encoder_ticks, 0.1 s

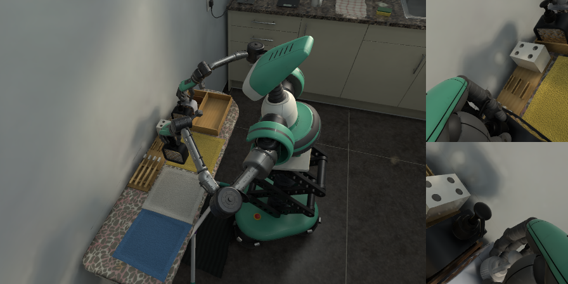R joints 103 55 -84 110 -116 62 -142, 593 -145 887, 8 -2 -100, 93 37 7, 29, tips 15 25 124, 21 68 125, 4 69 126, -12 61 121, -28 63 109. L joints 97 76 -59 122 90 -75 18, 490 229 981, 0 0 -100, -87 49 0, 20, tips 15 -29 124, 21 -59 125, 4 -70 125, -12 -63 122, -27 -62 109. Torso joints 148. Base. Camera 49 923 1903, 23 -61 -76, -95 -30 -5
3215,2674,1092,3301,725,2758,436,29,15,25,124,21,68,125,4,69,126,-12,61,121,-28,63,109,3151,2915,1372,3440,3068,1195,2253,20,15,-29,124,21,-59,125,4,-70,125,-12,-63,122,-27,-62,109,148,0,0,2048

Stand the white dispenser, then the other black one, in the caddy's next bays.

3215,2676,1092,3303,725,2757,435,31,15,24,124,20,69,125,4,71,126,-12,64,121,-28,66,109,3152,2914,1373,3440,3067,1194,2253,5,16,-57,114,21,-48,121,4,-58,120,-11,-58,121,-27,-62,109,148,0,0,2048
